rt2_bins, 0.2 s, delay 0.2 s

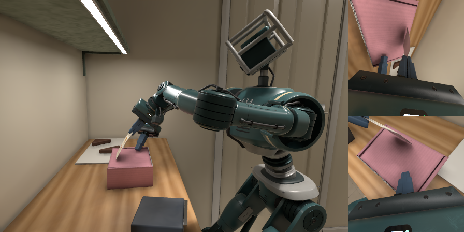R 509 -116 938, 43 51 -75, 77 -64 0, 0. L 529 -31 1030, 60 -33 -73, 78 4 62, 0. Base. Camera 510 817 1224, -16 -97 -16, -99 16 2

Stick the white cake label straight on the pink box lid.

0 128 128 128 128 128 128 255 128 128 128 128 128 128 254 128 128 128
